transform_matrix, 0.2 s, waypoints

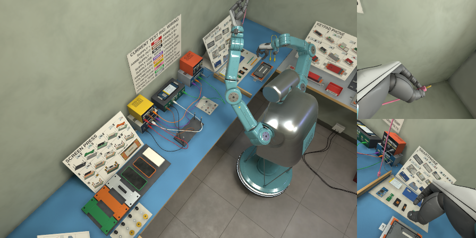R 469 -309 223, 0 4 -100, 100 -7 -1, 11, tips 15 29 124, 15 65 125, 6 44 74. L 579 -62 733, -16 -66 73, -97 24 0, 1, tips 16 -34 125, 16 -55 126, 6 -46 63. Base. Camera 76 1067 1474, 35 -40 -85, -77 -64 -1
right matrix: 0.067 0.998 -0.003 0.469 0.997 -0.067 0.040 -0.309 0.040 -0.006 -0.999 0.223; gripper: 0.011; thumb: 0.015 0.029 0.124; index: 0.015 0.065 0.125; middle: 0.006 0.044 0.074
left matrix: 0.171 -0.972 -0.163 0.579 0.709 0.236 -0.664 -0.062 0.684 -0.003 0.730 0.733; gripper: 0.001; thumb: 0.016 -0.034 0.125; index: 0.016 -0.055 0.126; middle: 0.006 -0.046 0.063
base: 0.000 0.000 0.000

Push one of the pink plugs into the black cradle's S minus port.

right matrix: 0.067 0.998 -0.004 0.469 0.997 -0.067 0.041 -0.309 0.040 -0.006 -0.999 0.223; gripper: 0.010; middle: 0.007 0.044 0.074
left matrix: 0.170 -0.972 -0.162 0.579 0.709 0.235 -0.665 -0.062 0.684 -0.001 0.729 0.733; gripper: 0.000; thumb: 0.017 -0.044 0.122; index: 0.018 -0.045 0.123
